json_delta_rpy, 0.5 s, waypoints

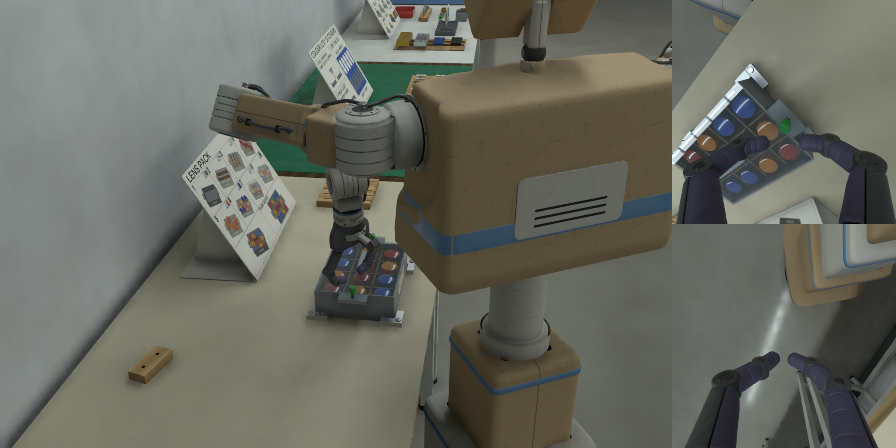R 249 -322 96, 0 1 -100, 21 98 1, 8, tips 0 -13 146, 0 12 146. L 270 223 110, 10 -6 -99, -35 93 -9, 30, tips 0 24 130, 0 -23 131. Base. Camera -998 648 933, 85 -26 -46, -32 -95 -4

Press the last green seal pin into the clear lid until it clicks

{"right": {"position": {"x": 0.0, "y": 0.1, "z": 0.0}, "index": {"index_x": 0.0, "index_y": -0.3, "index_z": 0.1}}, "left": {"position": {"x": -0.6, "y": -0.5, "z": -3.3}, "rotation": {"roll": 3.2, "pitch": 5.7, "yaw": -11.0}, "index": {"index_x": 0.0, "index_y": 0.3, "index_z": 0.3}}, "base": {"forward": -0.1, "left": 0.0, "turn_left": 0.0}}
